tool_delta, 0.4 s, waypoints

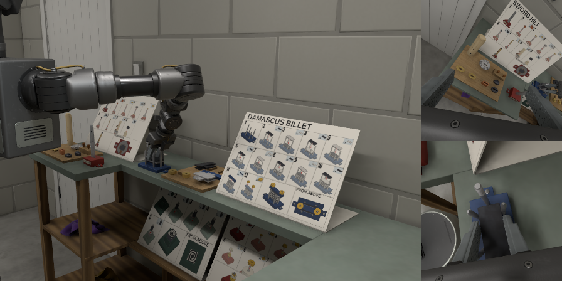R -228 433 1587, -38 83 40, 72 0 70, 35. L -836 131 1723, 60 64 48, 79 -36 -50, 110. Base. Camera 1306, 0 23 97, 100 -1 0

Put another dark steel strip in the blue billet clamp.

R499500500499499501512 L500500500 B500500500
